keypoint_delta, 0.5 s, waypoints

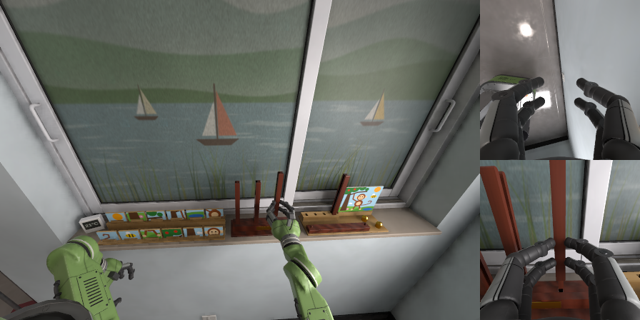R 151 461 494, -5 -1 100, 100 0 5, 12, tips 18 -14 146, 18 14 146, -18 14 146, -18 -14 145. L -424 656 301, 2 98 17, 8 -17 98, 50, tips 18 33 146, 18 -33 147, -18 -33 147, -18 33 147. Base. Camera 1495, 0 45 89, 100 0 0

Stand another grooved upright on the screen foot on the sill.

R499502501512500500489500499t500522489i500470483m500470483r500529485 L500500499500499506500501497t500499500i500500500m500500500r500500500 B500500500
